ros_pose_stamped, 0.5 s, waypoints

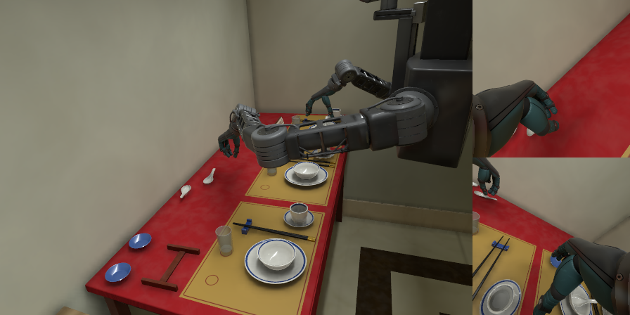R 470 -222 937, 0 0 -100, 100 0 0, 96, tips 15 -12 123, 21 106 124, 4 106 125, -13 107 122. L 692 151 859, -1 -4 -100, -100 -1 1, 13, tips 15 -33 125, 23 -61 125, 6 -61 125, -10 -40 66. Base. Camera -118 1066 1435, 59 -68 -44, -79 -61 -11
right_pose: {position: {x: 0.4698, y: -0.2223, z: 0.9374}, orientation: {x: 0.707, y: 0.707, z: 0.000, w: 0.000}}
right_gripper: {position: 0.0960}
right_thumb: {thumb_x: 0.0150, thumb_y: -0.0120, thumb_z: 0.1231}
right_index: {index_x: 0.0211, index_y: 0.1056, index_z: 0.1242}
right_middle: {middle_x: 0.0040, middle_y: 0.1063, middle_z: 0.1253}
right_ring: {ring_x: -0.0125, ring_y: 0.1067, ring_z: 0.1216}
left_pose: {position: {x: 0.6920, y: 0.1512, z: 0.8593}, orientation: {x: 0.709, y: -0.705, z: 0.014, w: 0.018}}
left_gripper: {position: 0.0130}
left_thumb: {thumb_x: 0.0151, thumb_y: -0.0330, thumb_z: 0.1246}
left_index: {index_x: 0.0233, index_y: -0.0611, index_z: 0.1255}
left_middle: {middle_x: 0.0059, middle_y: -0.0609, middle_z: 0.1249}
left_ring: {ring_x: -0.0101, ring_y: -0.0400, ring_z: 0.0659}
base: {forward: 0.0000, left: 0.0000, turn_left: 0.000}

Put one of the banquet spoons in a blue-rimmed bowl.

right_pose: {position: {x: 0.4698, y: -0.2224, z: 0.9372}, orientation: {x: 0.707, y: 0.707, z: 0.000, w: 0.000}}
right_thumb: {thumb_x: 0.0149, thumb_y: -0.0120, thumb_z: 0.1231}
left_pose: {position: {x: 0.7521, y: 0.2206, z: 0.8306}, orientation: {x: 0.827, y: -0.560, z: 0.031, w: 0.023}}
left_gripper: {position: 0.0128}
left_thumb: {thumb_x: 0.0151, thumb_y: -0.0328, thumb_z: 0.1246}
left_index: {index_x: 0.0232, index_y: -0.0606, index_z: 0.1260}
left_middle: {middle_x: 0.0059, middle_y: -0.0602, middle_z: 0.1257}
left_ring: {ring_x: -0.0101, ring_y: -0.0407, ring_z: 0.0654}
base: {forward: 0.0001, left: -0.0002, turn_left: 0.000}
